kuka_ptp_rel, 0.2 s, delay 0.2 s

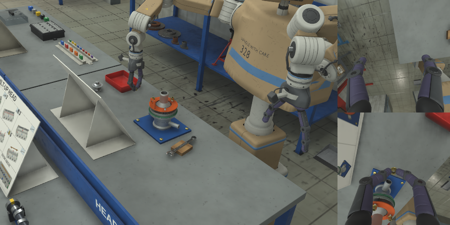R joints 106 44 -126 88 -65 13 -78, 418 -385 121, -1 1 -100, -86 -51 1, 8, tips 0 -13 146, 0 12 146. L joints -24 147 24 89 -76 50 -149, 372 427 382, 0 0 -100, 0 -100 0, 126, tips 0 75 146, 0 -74 147. Torso joints 603. Base. Camera 1099 991 961, -45 -72 -53, -86 50 6

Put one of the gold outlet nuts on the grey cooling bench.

R: PTP_REL {A1 -6.93, A2 -1.48, A3 2.05, A4 -5.15, A5 2.69, A6 -1.98, A7 -2.39}
R: GRIP(0.0)
L: PTP_REL {A1 -0.17, A2 -0.40, A3 0.23, A4 0.46, A5 0.21, A6 -0.51, A7 0.46}
SET_torso({t1 2.7})
